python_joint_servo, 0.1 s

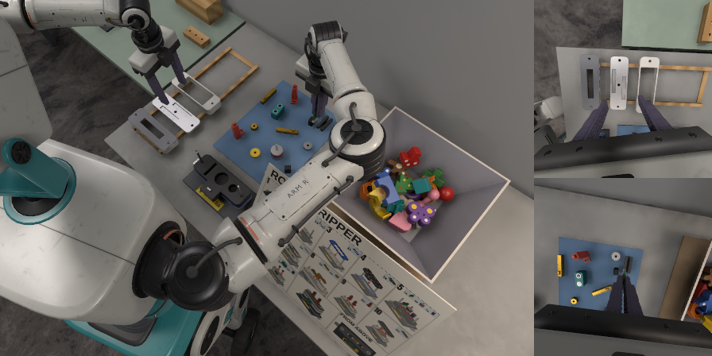R joints 93 33 -104 64 -82 80 -129, 589 -261 92, 1 0 -100, -35 -94 0, 5. L joints 104 29 -110 89 -77 77 -44, 500 139 132, 0 0 -100, 98 -18 0, 70. Torso joints 365. Base. Camera 17 -390 900, 37 21 -90, 36 -93 -7
right.servo_j([1.625, 0.567, -1.815, 1.111, -1.440, 1.396, -2.253])
right.gripper.move(0.005)
left.servo_j([1.816, 0.507, -1.917, 1.560, -1.346, 1.352, -0.761])
left.gripper.move(0.070)
torso.move(0.365)
base.move(0.000, 0.000, 0.000)

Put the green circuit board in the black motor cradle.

right.servo_j([1.662, 0.596, -1.840, 1.255, -1.430, 1.389, -2.145])
right.gripper.move(0.000)
left.servo_j([1.816, 0.506, -1.917, 1.560, -1.347, 1.352, -0.761])
